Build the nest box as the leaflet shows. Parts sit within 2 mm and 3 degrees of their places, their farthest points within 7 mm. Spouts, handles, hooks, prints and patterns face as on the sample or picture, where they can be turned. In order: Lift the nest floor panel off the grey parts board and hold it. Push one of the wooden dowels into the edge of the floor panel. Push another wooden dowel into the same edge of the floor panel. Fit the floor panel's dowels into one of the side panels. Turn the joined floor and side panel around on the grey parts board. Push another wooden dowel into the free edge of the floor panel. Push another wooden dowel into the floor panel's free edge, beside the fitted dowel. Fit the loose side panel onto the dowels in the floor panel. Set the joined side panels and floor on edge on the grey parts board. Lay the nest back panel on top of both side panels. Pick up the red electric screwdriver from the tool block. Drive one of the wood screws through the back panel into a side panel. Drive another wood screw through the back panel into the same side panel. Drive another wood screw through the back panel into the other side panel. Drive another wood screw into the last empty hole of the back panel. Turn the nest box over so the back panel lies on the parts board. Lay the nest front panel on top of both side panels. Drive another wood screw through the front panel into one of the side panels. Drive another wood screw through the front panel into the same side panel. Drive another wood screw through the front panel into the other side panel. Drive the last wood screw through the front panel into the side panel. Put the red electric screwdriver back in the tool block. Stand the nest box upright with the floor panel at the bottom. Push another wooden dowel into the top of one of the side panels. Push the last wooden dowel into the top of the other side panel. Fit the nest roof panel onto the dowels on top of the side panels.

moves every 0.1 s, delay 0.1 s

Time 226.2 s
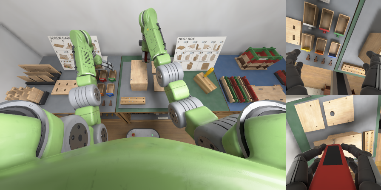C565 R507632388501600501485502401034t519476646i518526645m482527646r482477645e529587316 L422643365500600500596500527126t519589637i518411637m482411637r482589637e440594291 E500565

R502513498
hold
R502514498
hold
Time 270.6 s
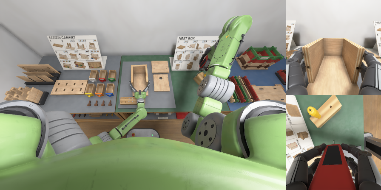C565 R604628364501600500482501402034t519476646i518526645m482527646r482477645e572587296 L493673357494499600600501506126t518577644i518422644m482422644r482578644e447643244 E500565

Lt500501501i500500501m500500501r500500501
Lt500506498i500496498m500496498r500503498
Lt500510494i500491494m500491494r500508494
Lt501511492i500487491m500487491r500512491
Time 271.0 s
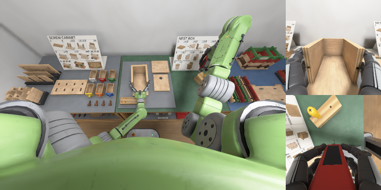C565 R604628365501600500482501402034t519476646i518526645m482527646r482477645e572587297 L493672358494498600600501506126t518582643i518419643m482419643r482581643e447643244 E500565

Lt500506495i500493494m500492494r500508494
Lt500501498i500498498m500497498r500503498
Lm500501500
hold
Lr500499501
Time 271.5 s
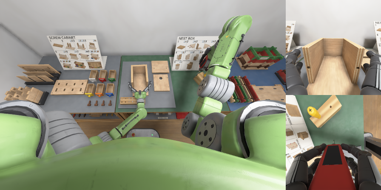C565 R604628365501600500482501402034t519476646i518526645m482527646r482477645e572587297 L493673358494498600600501506126t518589637i518411637m482411637r482589637e447643244 E500565

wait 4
L499499497
L499499493
L499499488
L499499482
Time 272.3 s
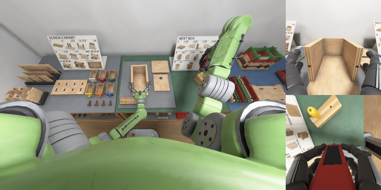C565 R604628365501600500482501402034t519476646i518526645m482527646r482477645e572587296 L493672356495498600600501505126t518589637i518411637m482411637r482589638e447643243 E500565

L501496479498500499500
L505492477494500499500
L509485479488501500500
L513477482481501499500
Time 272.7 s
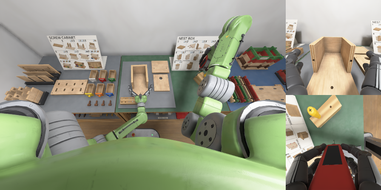C565 R604628365501600500482501402034t519476646i518526645m482527646r482477645e572587297 L495670347495505600600501505126t518589637i518411637m482411637r482589638e442642240 E500565

L518473484476502499500
L524474487473502499500
L531480492473502499500
L538488497473502499500
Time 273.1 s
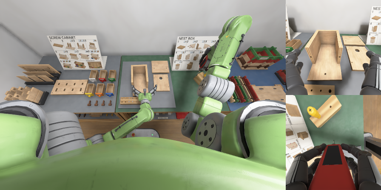C565 R604628365501600500482501402034t519476646i518526645m482527646r482477645e572587297 L504661341497540591600500503126t518589637i518411637m482411637r482589638e440637240 E500565

L543497501474501500500
L548503504474501500500
L549507507475501499500
L546509509475500499500
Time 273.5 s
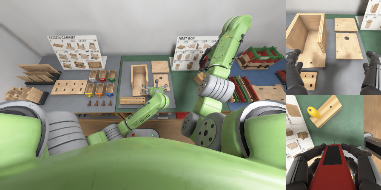C565 R604628365501600501482501402034t519476646i518526645m482527646r482477645e572587297 L524662342499572569600500501126t518589637i518412637m482411637r482589638e460633253 E500565

L539513513474500499500
L530517519473500499500
L519521525473501499500
R498498499 L510525529474501499500
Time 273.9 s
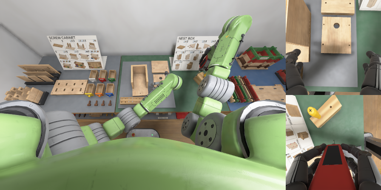C565 R603628365501600501482501402034t519476646i518526645m482527646r482477645e571587296 L540669348499593536600501501126t518589637i518412637m482411637r482589638e481624272 E500565

L504526529478500499500
L500524524484499499500
L497521517491500499500
L496518510497500499500
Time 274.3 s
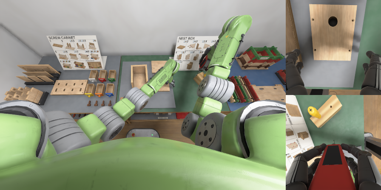C565 R603628364501600501482501402034t519476646i518526645m482527646r482477645e571587296 L543680358499600507600500501126t518589637i518412637m482411637r482589638e492610293 E500565

L496513506
L496508503
L497504501
hold
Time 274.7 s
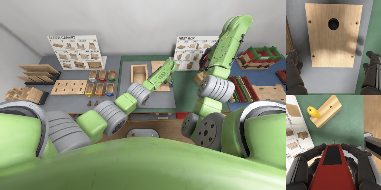C565 R603628364501600501482501402034t519476646i518526645m482527646r482477645e571587296 L542685361500600506600500501126t518589637i518412637m482411637r482589638e494607299 E500565

L498500499500500500500
hold
hold
hold
L498503498r500497501
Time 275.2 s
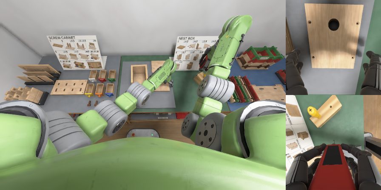C565 R603628364501600500482501402034t519476646i518526645m482527646r482477645e571586296 L542686361500600505600500501126t518589637i518412637m482411637r482589638e494606299 E500565

L498507499t500491505i500515507m500515507r500482508
L498510499500499500500t500499501i500502501m500501501r500498501
L498510499t500493504i500512506m500512506r500488506
L498509499t500479508i500534509m500533509r500467508
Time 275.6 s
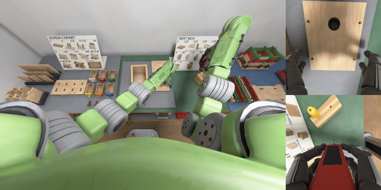C565 R603628364501600501482501402034t519476646i518526645m482527646r482477645e571587296 L542689362500600505600500502126t518584640i518419641m482418641r482579642e495606300 E500565

L498505498t500497502i500504502m500505503r500496502
L498501498t500507497i500489496m500490496r500511495
Lt500511495i500486494m500487494r500513494
Lr500512494
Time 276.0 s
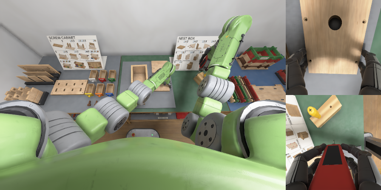C565 R603628364501600501482501402034t519476646i518526645m482527646r482477645e571587296 L542692362500600505600500502126t518580642i518422643m482422643r482578643e495605301 E500565

Lt500502499i500497498m500496498r500504498
Li500501500m500501500r500499500
Lm500501501
Lm500501501
hold
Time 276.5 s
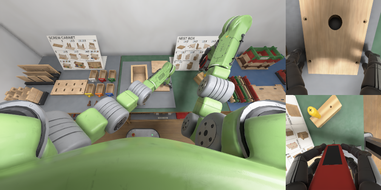C565 R603628364501600500482501402034t519476646i518526645m482527646r482477645e571586296 L542692362500600505600500502126t518587639i518414639m482413639r482586639e495606301 E500565

Lt500496503i500503502m500503502r500498502
Lt500494504i500505503m500507504r500496503
Lt500494503i500505503r500495503
Lt500495503i500505503m500506504r500494504
Lt500496502i500504503m500505503r500494503
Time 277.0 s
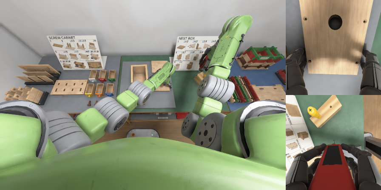C565 R603628364501600500482501402034t519476646i518526645m482527646r482477645e571587296 L542692361500600505600500502126t518581643i518418642m482418642r482583641e495606301 E500565

Li500504503m500505503r500495503
Lt500497502i500504503m500506503r500495503
Lt500502499i500506503m500501501r500501500
Li500507502m500501500
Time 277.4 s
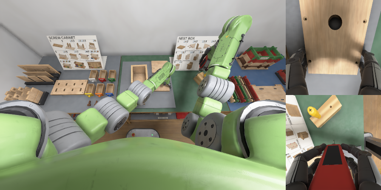C565 R603628364501600500482501402034t519476646i518526645m482527646r482477645e571586296 L542692362500600505600500502126t518578644i518422645m482422645r482578644e495606301 E500565

Lt500493503i500514505m500514505r500486505
Lt500473507i500542507m500542508r500457509
Lt500454507i500568500m500568501r500430503
Lt500449505i500577495m500576496r500422498
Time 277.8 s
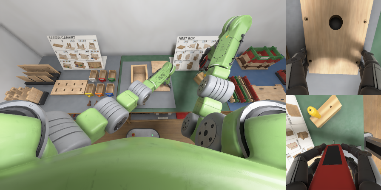C565 R603628364501600500482501402034t519476646i518526645m482527646r482477645e571587296 L542692362500600505600500502126t518577645i518427646m482426646r482577645e495606301 E500565

L498500498i500578495m500576496
hold
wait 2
L498498498
L498495497
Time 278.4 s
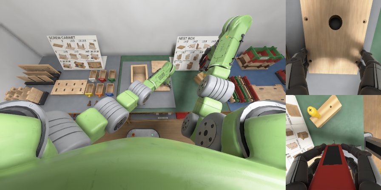C565 R603628364501600501482501402034t519476646i518526645m482527646r482477645e571587296 L542692362500600506600500502126t518576645i518427646m482426646r482576645e495605301 E500565

L498487497
L498477498
L499466498500500499500
L499456497
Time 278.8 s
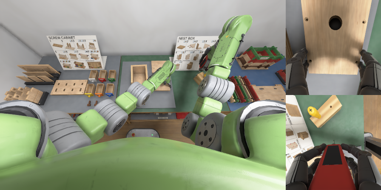C565 R603628364501600500482501402034t519476646i518526645m482527646r482477645e571586296 L542687361500600505600500502126t518576645i518427647m482426646r482576645e494607299 E500565

L498450497500499500500
L497449498500497500500
L494453500500491500500
L491458502500485501500
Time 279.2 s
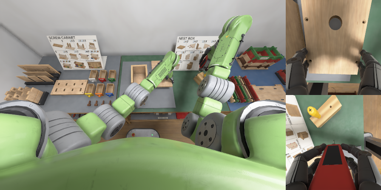C565 R603628364501600500482501402034t519476646i518526645m482527646r482477645e571586296 L542668361501600505600499504126t518576645i518427647m482426646r482576645e492604297 E500565

L488468505500479501500
L485477507500475500500
L483485507500473500500
L483491507500472500500
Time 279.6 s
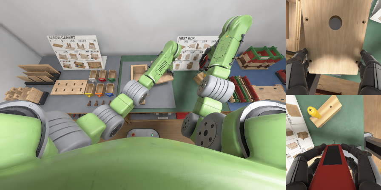C565 R603628364501600500482501402034t519476646i518526645m482527646r482477645e571586296 L537654363499600505594499533126t518576645i518427647m482426646r482576645e490600299 E500565

L484494507500472500500
L484496507501473501500
L483498506501473501500
L483498506500473500500
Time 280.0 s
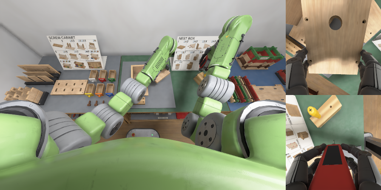C565 R603628364501600500482501402034t519476646i518526645m482527646r482477645e571586296 L530652367497600504572499569126t518576645i518427647m482426646r482576645e488600301 E500565

L483497507500472500500
L484498507500472500500
L483498507500473501500
L483497506501473501500
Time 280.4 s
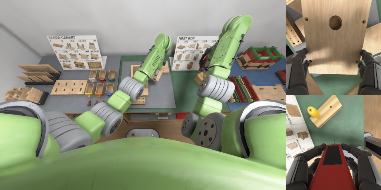C565 R603628364501600500482501402034t519476646i518526645m482527646r482477645e571586296 L524652370496600502537500593126t518576645i518427647m482426646r482576645e486601303 E500565

L484497506501473500500i500579494m500576496r500424498
L483498506500473500500
L483497506500473500500
L483497507500472501500
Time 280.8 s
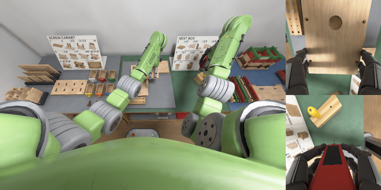C565 R603628364501600501482501402034t519476646i518526645m482527646r482477645e571586296 L517651373495600500496500600126t518576645i518427647m482426646r482576645e483601306 E500565

L483498507500472501500
L483497507500473500500
L483497506500473500500
L483497506501473500500
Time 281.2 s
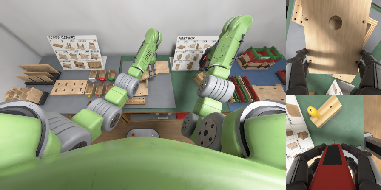C565 R603628364501600500482501402034t519476646i518526645m482527646r482477645e571586296 L510651377495600498455500589126t518576645i518427647m482426646r482576645e480601309 E500565

L484497506501472500500
L483498506500472501500
L483497507500473501500
L483497507500473500500
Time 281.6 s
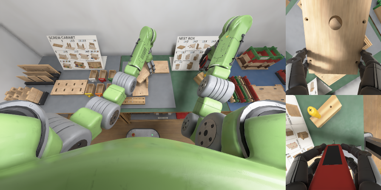C565 R603628364501600501482501402034t519476646i518526645m482527646r482477645e572586296 L503651381496600496422499562126t518576645i518427647m482426646r482576645e477601312 E500565

L483498506500472500500
L483498506500473500500
L484498505500474500500
L485499505500476500500
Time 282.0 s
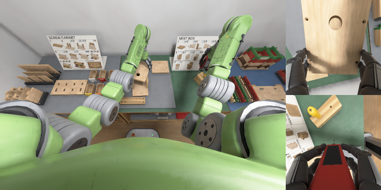C565 R603628364501600500482501402034t519476646i518526645m482527646r482477645e572586295 L496651384498600495403499525126t518576645i518427647m482426646r482576645e473601314 E500565

L488503503500481500500
L491506502500487500500
L495509500500493500500
L497509498
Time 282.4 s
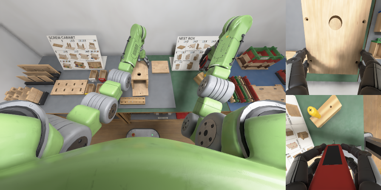C565 R603628364501600500482501402034t519476646i518526645m482527646r482477645e572586296 L492652387499600495400499495126t518576645i518427647m482426646r482576645e471601316 E500565

L499506498t500452505r500425498
L498504498500500500500
hold
hold
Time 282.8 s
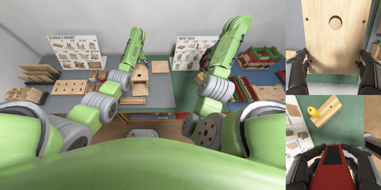C565 R603628364501600500482501402034t519476646i518526645m482527646r482477645e572586295 L491656387499600495400499493126t518576645i518427647m482426646r482576645e470602316 E500565

hold
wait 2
L499500498499500499500
L499502498
L499503498499499499500
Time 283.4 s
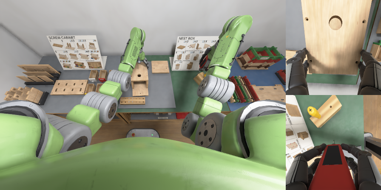C565 R603628364501600500482501402034t519476646i518526645m482527646r482477645e572586296 L491657387500600494400499493126t518576645i518427647m482426646r482576645e470602316 E500565

L499504497498499499500
L499504497
L499504497
L499501498
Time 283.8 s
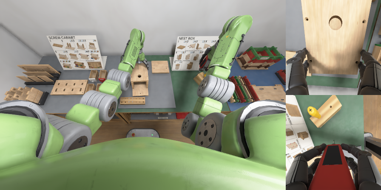C565 R603628364501600500482501402034t519476646i518526645m482527646r482477645e572586295 L491659387501600492400500492126t518576645i518427647m482426646r482576645e470602317 E500565

L499500498
hold
hold
Li500580493
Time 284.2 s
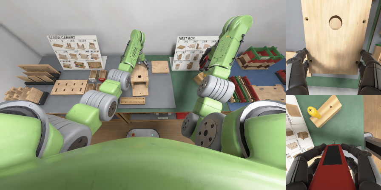C565 R603628364501600500482501402034t519476646i518526645m482527646r482477645e572587296 L492660387501600492400500492126t518577645i518427647m482426646r482576645e470602317 E500565

hold
hold
L498498498
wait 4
L498499497
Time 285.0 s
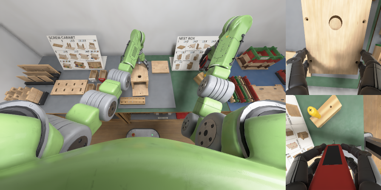C565 R603628364501600500482501402034t519476646i518526645m482527646r482477645e572586296 L492660387501600492400500492126t518577645i518427647m482427646r482576645e470602317 E500565

hold
hold
hold
hold
hold
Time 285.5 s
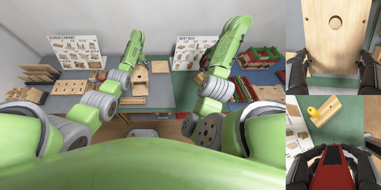C565 R603628364501600500482501402034t519476646i518526645m482527646r482477645e572587296 L491660387500600492400500492126t518577645i518427647m482426646r482576645e470602317 E500565

L499500498t500476506i500542506m500540506r500461507
Lt500499500i500500501m500500501r500500501
Lt500501500i500499500m500499500r500501500
Lt500501500i500499499m500499499r500501499
Lt500501500i500499499m500500499r500500499
L498499498t500502500i500499499m500499499r500501499
Lt500507496i500492496m500492496r500508495
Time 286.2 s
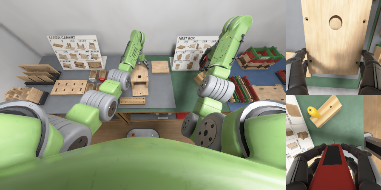C565 R603628364501600500482501402034t519476646i518526645m482527646r482477645e572587296 L492660387501600492400500492126t518580644i518424645m482423645r482580643e470602317 E500565

Lt500510492i500487491m500486490r500515489
Lt500508493i500488492m500488492r500512491
Li500493495m500493495r500505496
Lt500501499m500498499r500499501
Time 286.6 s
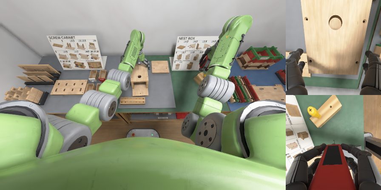C565 R603628364501600500482501402034t519476646i518526645m482527646r482477645e572586296 L491660387501600492400500492126t518589638i518414639m482413638r482591636e470602317 E500565

Lt500499500r500497502
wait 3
Rt499539479i501447465
L499498498
L499497498
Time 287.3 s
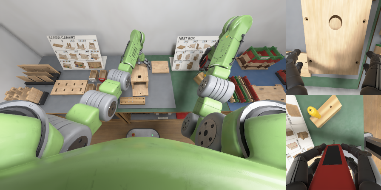C565 R603628364501600500482501402034t519476646i518526645m482527646r482477645e572586296 L491660387501600492400500492126t518589637i518411637m482411637r482589636e470602317 E500565

L499493497
L498488497
L497482497
L494478496501500500500
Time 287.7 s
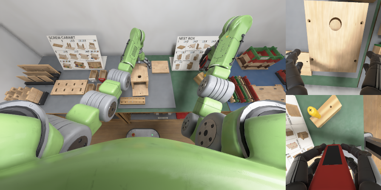C565 R603628364501600500482501402034t519475646i518526645m482527646r482477645e572586296 L491657387501600492400500492126t518589637i518411637m482411637r482589636e470602317 E500565

R497498498 L486477494
R494498498 L475478491501500500500
R486499499 L465481488502500500500
R476500499 L456485485503500500500
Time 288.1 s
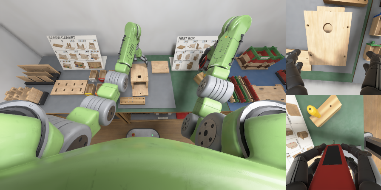C565 R602629364500600500482501402034t519475646i518526645m482527646r482477645e571587295 L484648384501600495400501492126t518589637i518411637m482411637r482589636e467602315 E500565

R465501498 L450487483503500501500
R456503497 L449488482502500501500
R451503496 L450490480502500500500
R450504495 L450492478
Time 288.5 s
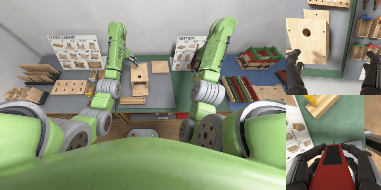C565 R586630364501600501482501402034t519475646i518526645m482527646r482477645e565590293 L464642378501600500400501492126t518589637i518411637m482411637r482589636e458606307 E500565

R450504494 L451493476
R451504492 L452494475
R451504490 L452495474499501501500
R450504489 L452496474
